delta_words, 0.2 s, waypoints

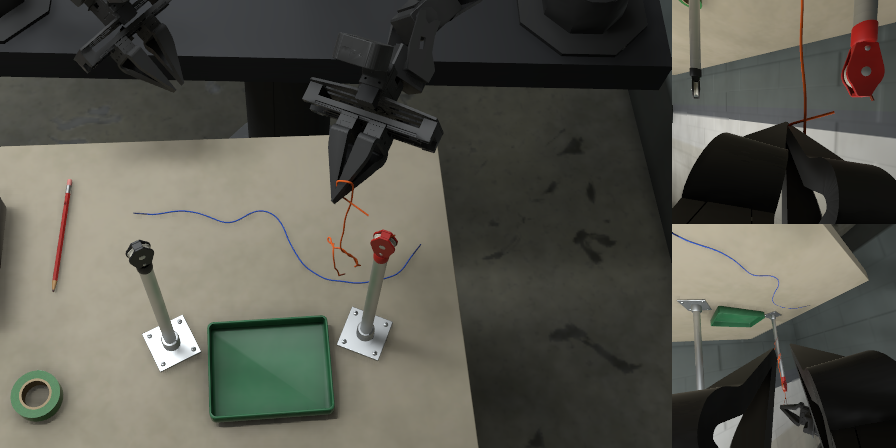R -170 994 703, 68 48 -55, 61 5 79, 14. L 37 835 456, -41 27 -87, 85 -22 -47, 0. Camera 1178, 4 89 45, 100 -4 0

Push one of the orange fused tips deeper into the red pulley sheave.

R right 0 ccw 1 tipleft 1 L down 1 near 1 tipaway 0
